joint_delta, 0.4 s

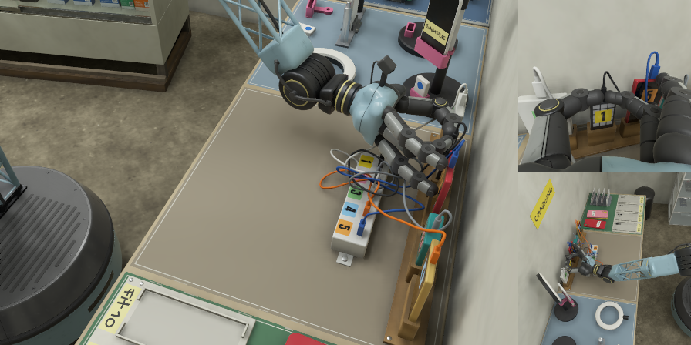R joints -30 78 -32 70 47 -45 90, 1110 97 127, 97 -26 0, -26 -97 1, 0, tips 0 -14 159, 30 95 176, 0 10 161, -30 95 176. Torso joints 522. Camera 1022 -598 721, -23 64 -73, 94 33 -1

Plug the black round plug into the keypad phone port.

R501496503506495498506499t500501497i500521488m500497495r500516491 T499
